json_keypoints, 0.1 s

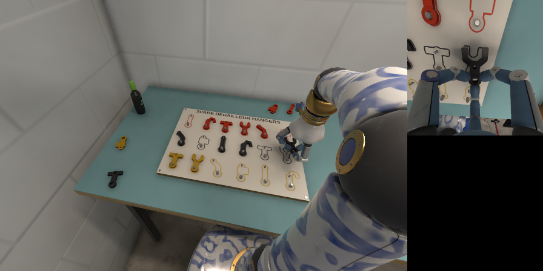R 378 -142 1030, 0 -1 -100, -57 -82 0, 18, tips 0 -17 131, 15 8 131, -14 8 131. Base. Camera 19 151 1510, 67 0 -74, -1 -100 0
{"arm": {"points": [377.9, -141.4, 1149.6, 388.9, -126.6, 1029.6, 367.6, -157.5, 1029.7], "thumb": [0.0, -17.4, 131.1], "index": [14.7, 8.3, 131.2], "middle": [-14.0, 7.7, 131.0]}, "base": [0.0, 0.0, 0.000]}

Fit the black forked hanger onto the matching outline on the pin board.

{"arm": {"points": [370.6, -133.1, 1138.0, 378.3, -124.7, 1018.0, 363.2, -141.7, 1018.0], "thumb": [0.0, -9.9, 126.6], "index": [3.3, 1.3, 122.7], "middle": [-3.1, 1.8, 123.9]}, "base": [0.0, -0.1, 0.000]}
